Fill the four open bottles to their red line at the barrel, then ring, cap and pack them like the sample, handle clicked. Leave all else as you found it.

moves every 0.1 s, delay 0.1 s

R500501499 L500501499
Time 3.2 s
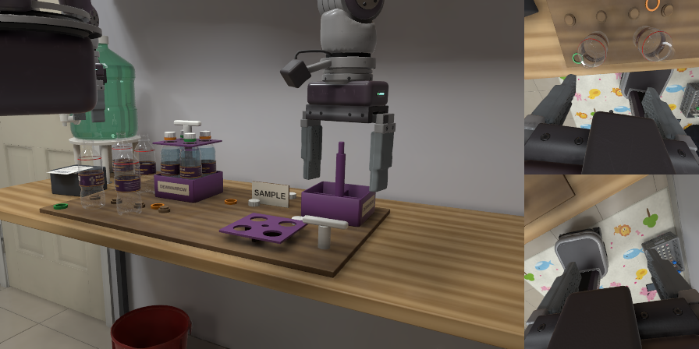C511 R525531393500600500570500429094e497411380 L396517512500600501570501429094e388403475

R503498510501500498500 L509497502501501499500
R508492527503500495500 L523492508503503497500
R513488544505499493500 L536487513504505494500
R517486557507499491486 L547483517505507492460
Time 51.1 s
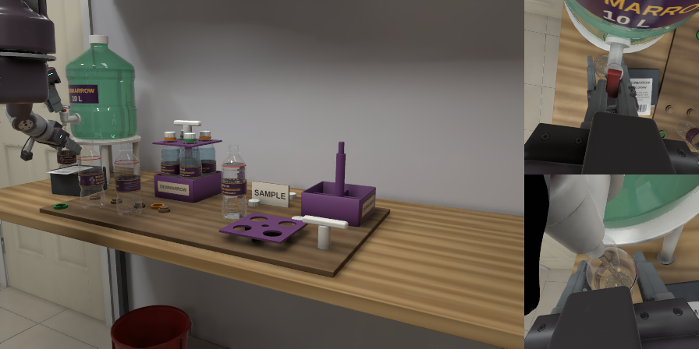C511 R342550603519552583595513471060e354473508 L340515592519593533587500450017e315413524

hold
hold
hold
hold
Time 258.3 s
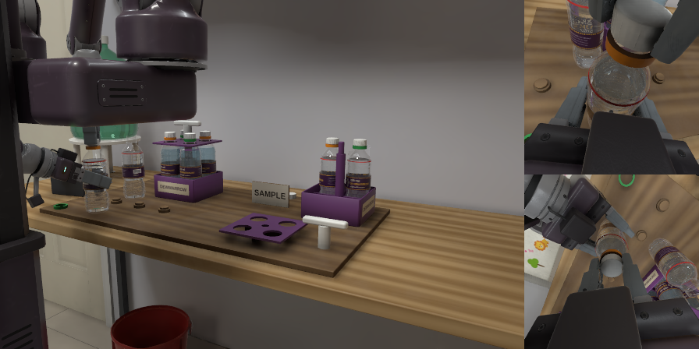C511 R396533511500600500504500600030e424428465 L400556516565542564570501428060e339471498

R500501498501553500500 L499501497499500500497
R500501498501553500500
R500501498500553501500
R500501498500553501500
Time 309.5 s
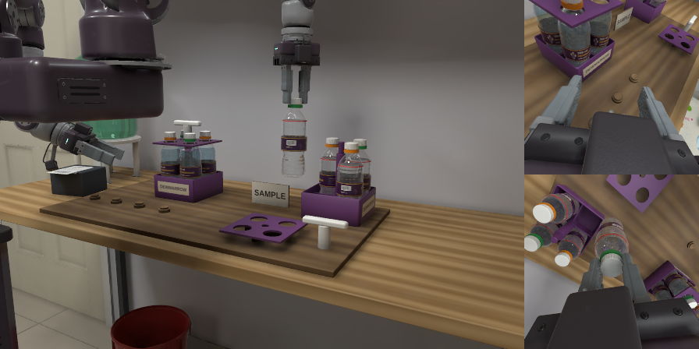C511 R523509500499600500404499472029e485410455 L406543530590543504504500400080e350450528

R534509500501505499500
R519505499501503499500
R506501499
hold
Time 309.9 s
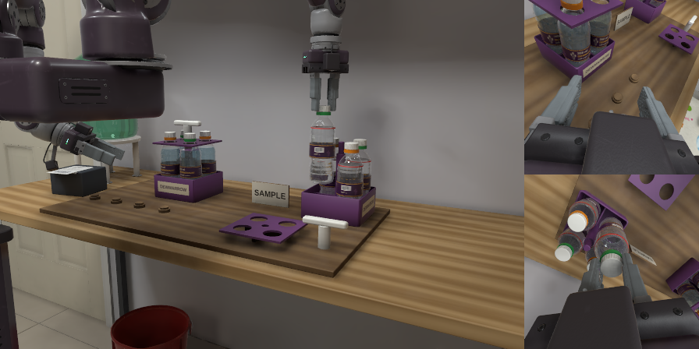C511 R535513500499600501402499478029e491415456 L406543530590543504504500400080e350450528

hold
hold
hold
R499511498
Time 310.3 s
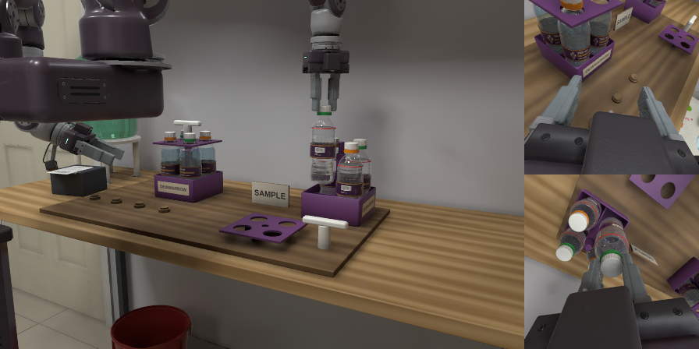C511 R535512500499600501402500478029e491415457 L406543530590543504504500400080e350450528

R498524498
R498532498
R499534498
R499530498
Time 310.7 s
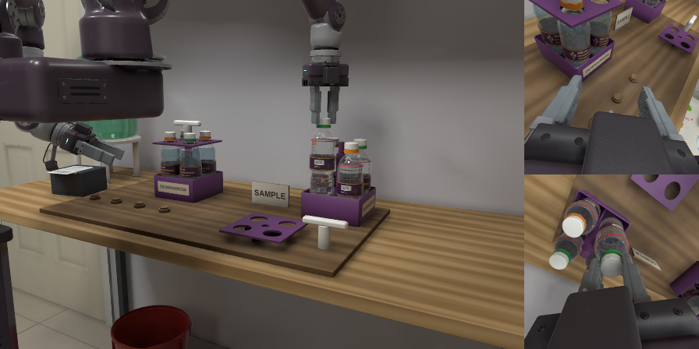C511 R535523500499600500402499478029e494422460 L406543530590543504504500400080e350450528

R499523498
R499514498
R498507498500500500510
R498503498500500500508
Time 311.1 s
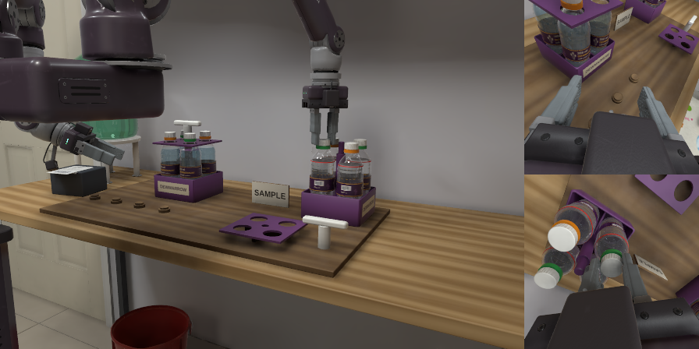C511 R535533500499600501402500478029e496426461 L406543530590543504504500400080e350450528

hold
hold
hold
hold
